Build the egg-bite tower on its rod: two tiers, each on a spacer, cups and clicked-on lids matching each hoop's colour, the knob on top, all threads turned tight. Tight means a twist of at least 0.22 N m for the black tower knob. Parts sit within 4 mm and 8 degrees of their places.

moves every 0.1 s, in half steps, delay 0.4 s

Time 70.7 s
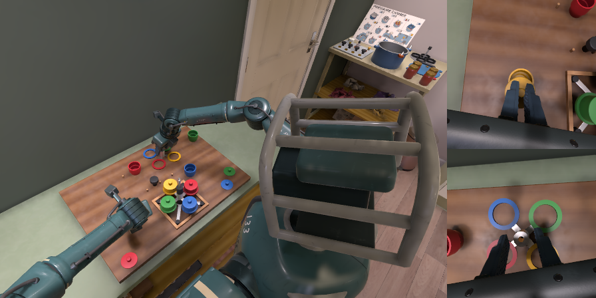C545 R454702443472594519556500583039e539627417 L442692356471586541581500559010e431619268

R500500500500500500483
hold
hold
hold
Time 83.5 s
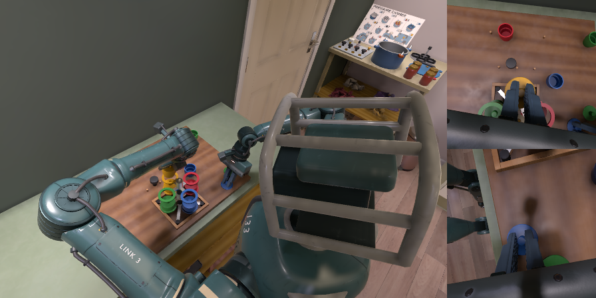C545 R522706407476594475428500570012e605630431 L469666393471587540581500558010e445601310

hold
R500496500
R500482500
R497468500500502500500
R483462507500512500500
R462464515500522500500
R449470520500530500500
R442476522500536500500
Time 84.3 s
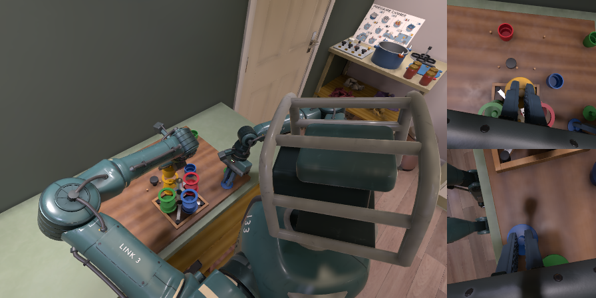C545 R522703407476594475428500570011e606629431 L469666393471587540581500558010e445601310

R440478526500538500500
R440480526500538500500e455480505 L500502500
R440482526500538500500e449482503 L500512503
R438486525500536500500e452488502 L500520503
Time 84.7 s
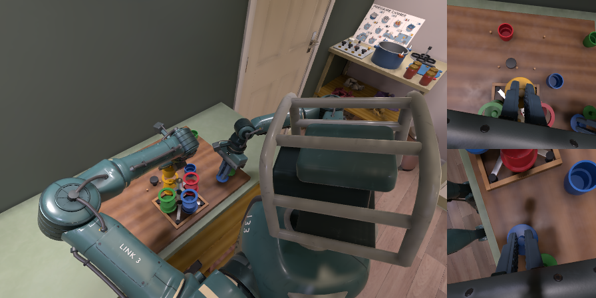C545 R514696410472594480442500581011e600626432 L469666393471587540581500558010e445601310

R441494524499536502500e448490500 L502526501
R448500522499532502500 L500530500
R461504516500524500500 L500528500
R476508510500516500500 L502524501
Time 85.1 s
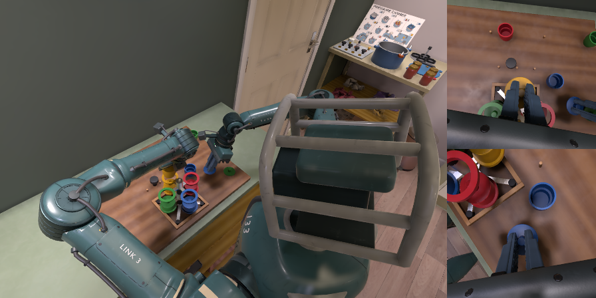C545 R500692416468594489467500595011e589623433 L469667393471587540581500558010e445603310

R489506505 L502514501
L500504500
hold
hold
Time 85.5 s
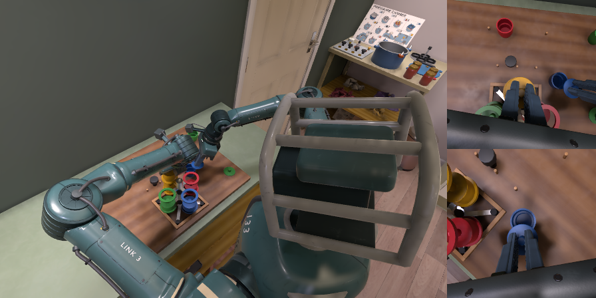C545 R490692420466594496488500599011e581622433 L469673393471587540581500558010e444605312

hold
R481504496 L500500500500500500517
R465508494
R471512496
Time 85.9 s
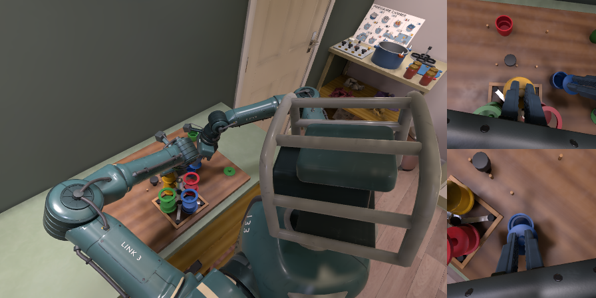C545 R490693420466594496490500599011e580622433 L469674393471587541581500558010e444606312

R490514500
R502516501 L500498500
R503518500 L500492500
R501526498500502497500 L500476500
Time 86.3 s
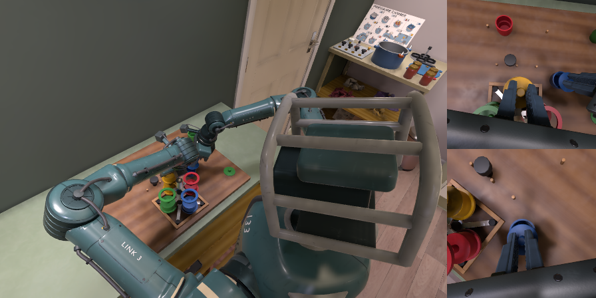C545 R485694419466594496490500599011e575623432 L469674393471587541581500558025e444606312

R501534498501500496500 L499464494
R504540498501500496500 L490466473498504499500
R506548499499500494500 L478480448497508498500
R506550499 L466498427495510497500e466496417
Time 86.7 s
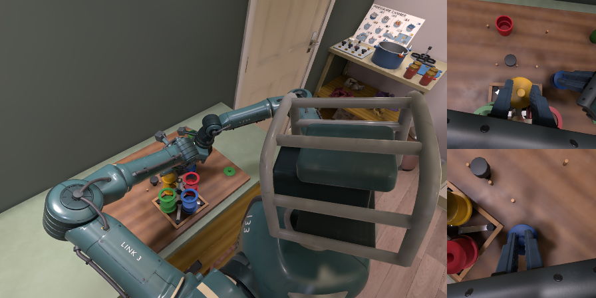C545 R485698420466594497490500599011e574624432 L469673393471587540581500558027e444605311

R504542498 L465512416493512495500e464504406
R503508500497500498500 L465526416493514495500e467516402
R504468498497500500500 L465538418493514495500
R513432489e523464499 L468546418492514497500
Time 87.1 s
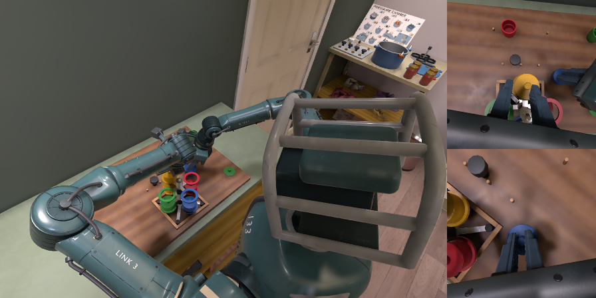C545 R485698420466594498490499600011e574625432 L468667387472587541583500556027e441603304

R524410480502504501500e527452497 L473548417492514497500
R535412471500506500500e537454497 L472554419492512497500
R541414468498506499500 L470556422492512497500
R543416457500508500500 L472556423492514497500
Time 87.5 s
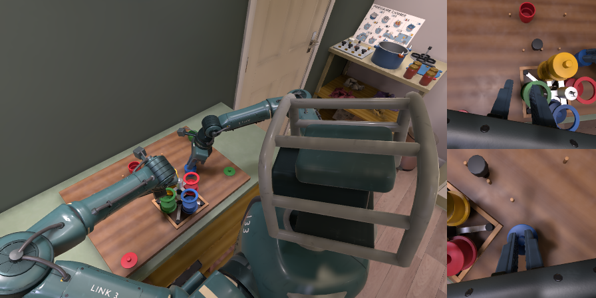C545 R485696420466594497490500600011e575624432 L460672369479589540588499547027e434606284

R541424443500508500500 L473556421494514498500
R531446426501508498500 L475552425494512498500
R518470410500508497500 L476546434494510498500
R501490400498508499500e454462485 L481534452496508499500
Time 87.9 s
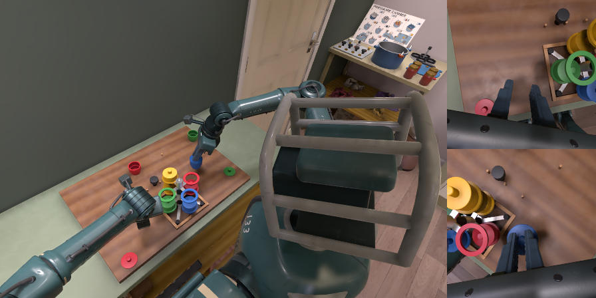C545 R493675413466594498495500600011e585612431 L453684349486592537593500537027e432616260

R486500399498508499500 L488522469497504500500
R465506411498506499500 L494510484497502500500
R450508425498506499500
R456506449 L499500502
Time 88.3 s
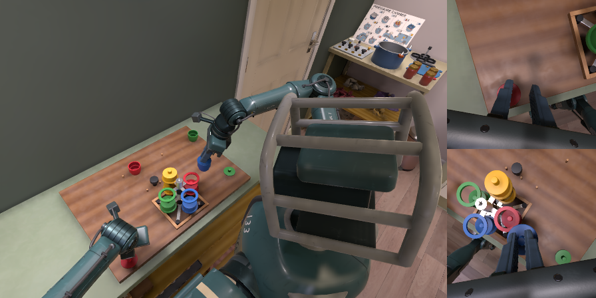C545 R498665398466594501501499600011e585607430 L449694335490593534596500529027e435622247

R473504469499504502500
R488502486
hold
hold
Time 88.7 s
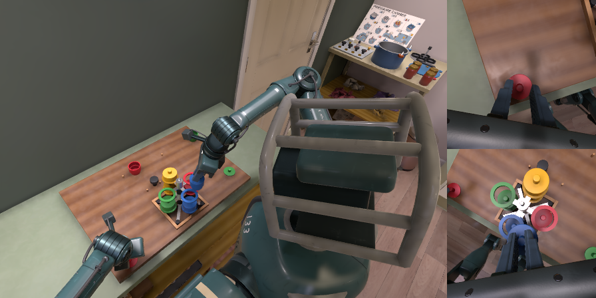C545 R490665378467594502506500600011e564600423 L447697331491594533596500527027e436625242

hold
hold
L500508500
L498516499
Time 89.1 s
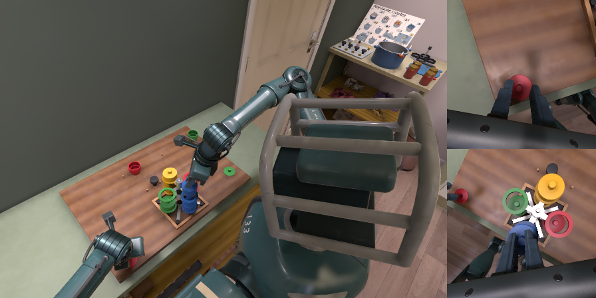C545 R487666375466594503508500600011e562600422 L447697331490594533596500527027e436624242

L500528497
L501534498
L500530500
L500520500500500500494
L500512500
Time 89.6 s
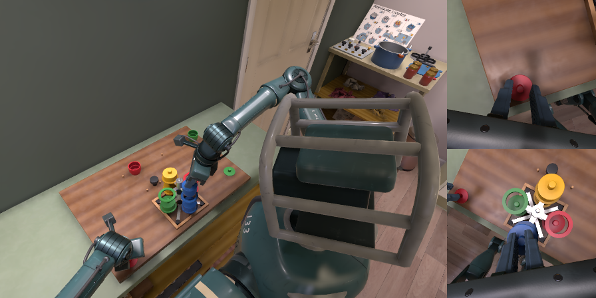C545 R487666375466594503508500600011e562600422 L447700331490594533596500527027e436625243

L500506500
hold
hold
L500500500500500500479
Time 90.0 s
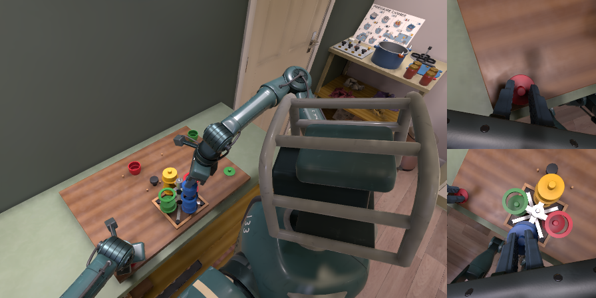C545 R487666375466594503508500600011e562600422 L447705331491594533596500527021e435627244

hold
hold
hold
hold
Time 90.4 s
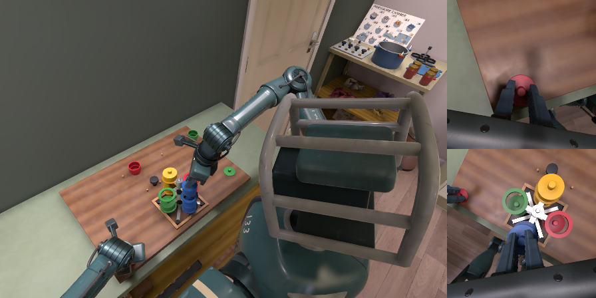C545 R487666375466594503508500600011e562600422 L447705331490594533596500527013e435627244

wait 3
L500498500
L500484500
L498466506
L494456533500498500500
L490458562500496500500
L486462588500494500500
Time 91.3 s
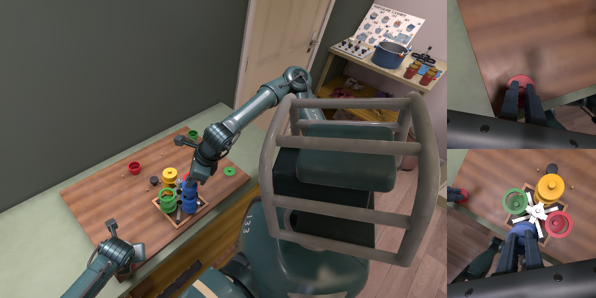C545 R487666375466594503508500600011e562600422 L447705331490594533596500527011e435627244

L483466603500494500500
L482474608500494500500
L482482608502494501500
L481490609502494501500
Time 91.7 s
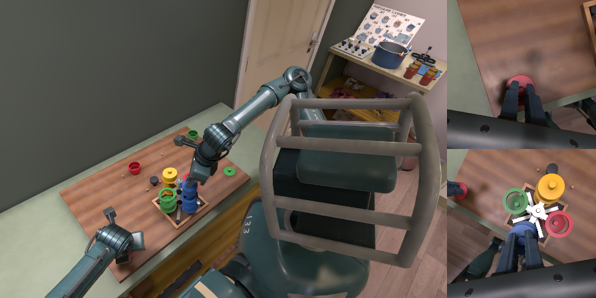C545 R487666375466594503508500600011e562600422 L446697337490594533596500529011e434623250

L482494610503492500500
L481498612502492501500
L480500611502494501500e521506604
R500510500 L481500609500494500500e530506603
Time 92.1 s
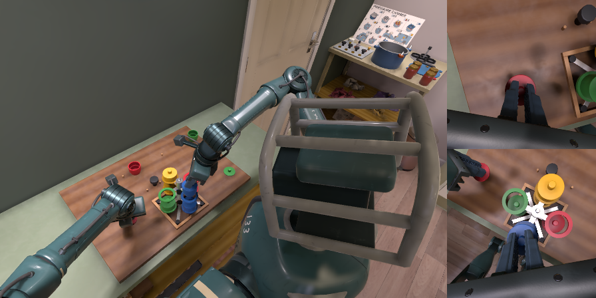C545 R487666375466594503508500600011e562600422 L442691360489594532594500533011e430619273

R499522502 L481500609502494501500
R499530502 L480502606502494501500
R500530500 L482504598502494501500
R500528497 L485506573
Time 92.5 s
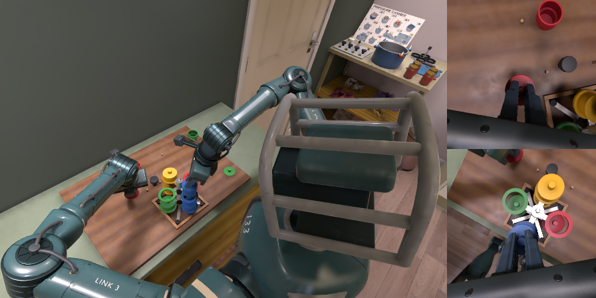C545 R487666375466594503508500600011e562600422 L438691384487594531593500538011e433620295

R500522500e494504498 L489508543502496501500
R500512500 L492506519
hold
hold
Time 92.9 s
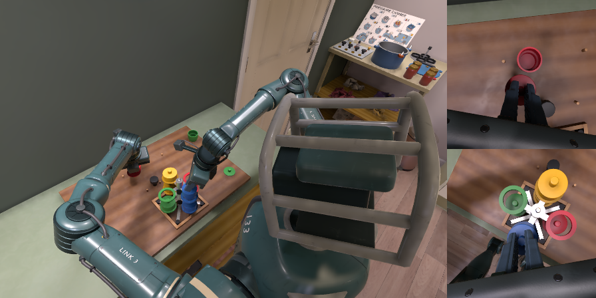C545 R487671375466594503508500600011e560603423 L435691407486594531591499542011e442624316

hold
R500500500500500500515 L492504519
L486510534
L491514526
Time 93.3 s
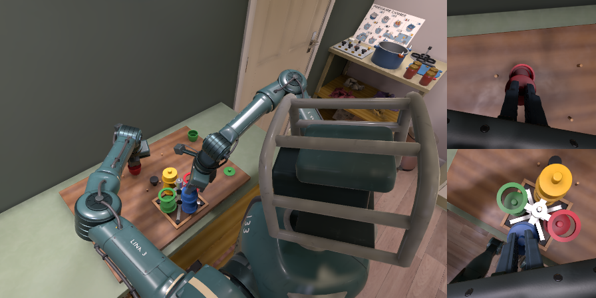C545 R487674375466594503508500600011e559603423 L433692413485594531590499544011e446627322

L497514508
R498498499 L498516499
R500492500 L498520499
R500478500 L500528500497500500500
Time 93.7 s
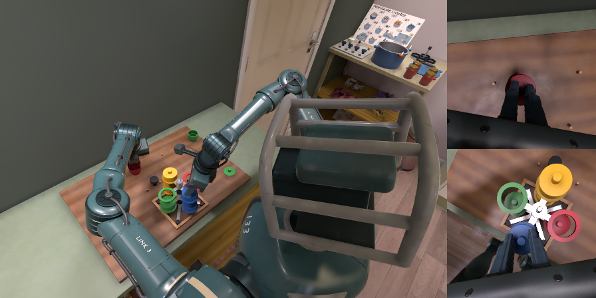C545 R487674375466594503508500600026e559603423 L431694417486594531590499544011e449630326

R504464505 L502536497496500499500
R519466528500504500500 L503546495495500497500
R538482557500510500500 L503554495
R550502578500514500500 L503556495492502497500
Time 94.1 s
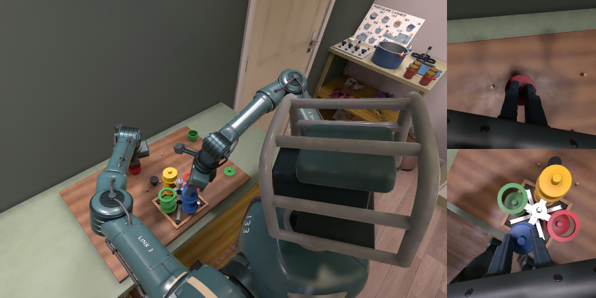C545 R487672375466594503508500600026e560602423 L431697417485594531590500544011e451632328

R556520587498514499500e593520525 L502546497e509514509
R554538586500516497500 L501510498497500498500e498494499
R552550582501516498500 L506470499500500500500e490472493
R553558577500516500500 L525444496
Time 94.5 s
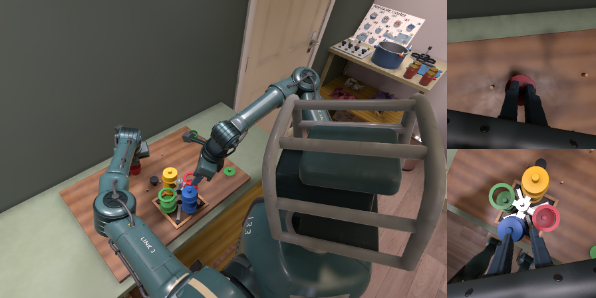C545 R494667382465594505512500599026e568601425 L431698417485594531590500544011e451633328

R556558572500516500500 L550430492
R555560571500516500500 L571442490
R552560572500516500500 L580448491
R550560571500514500500 L586450490
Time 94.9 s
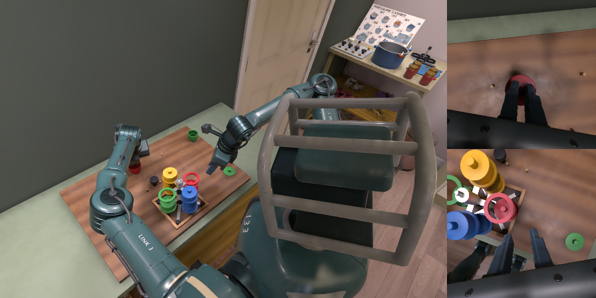C545 R507677403467594508525500597026e592610431 L433692417485594531590500544011e450628326

R548554564501514498500 L590448488e510452497
R535540547501510498500 L588448487e514452500
R522526531502506501500 L585450487e519454504
R511514515 L587450489
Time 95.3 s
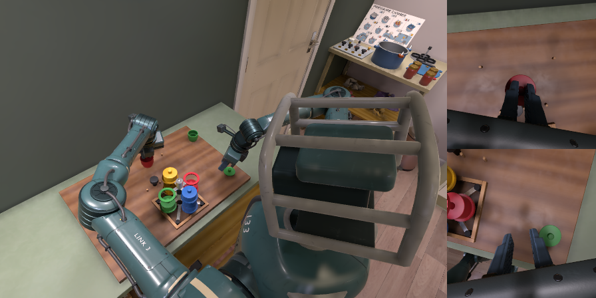C545 R519691418468594512536501593026e607620430 L450680415485594531590500544011e449619324

R504504505500502500500 L588454484
L578472463
L566490442
L551502428e485474470
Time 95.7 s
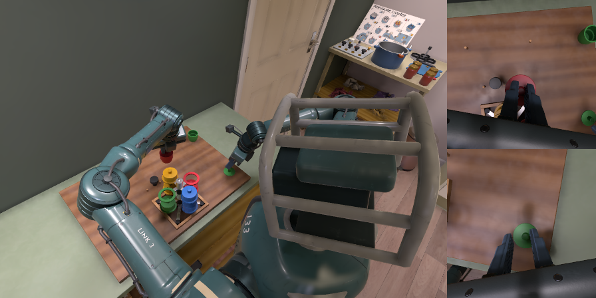C545 R525697425468594514541500591026e614624429 L469669412485594531590500544011e453609325

L542506427e486474468
Re497490500 L531506443
L517504466
L506502485
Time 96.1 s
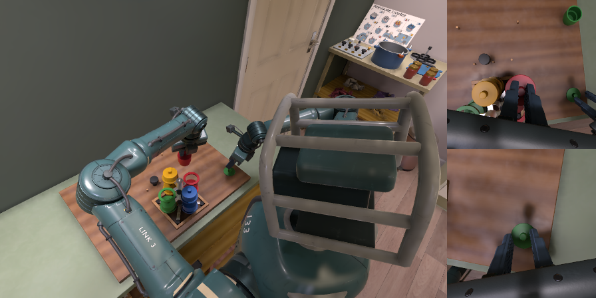C545 R525697425469594514541500591026e613624429 L484665401485594531590500544011e453602321

hold
hold
hold
hold
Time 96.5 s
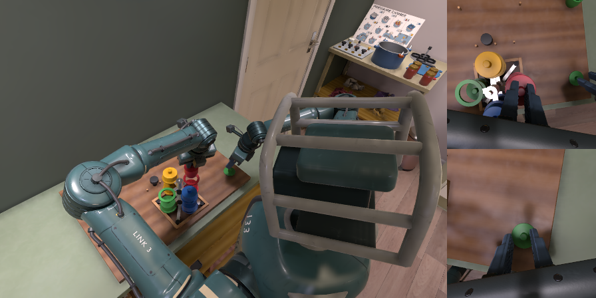C545 R525697425469594514541500591026e613623429 L488666393485594531590500544011e451600318

R500508500
R500516500
R500528500
R500536500
R500532500
R500522500500500500495
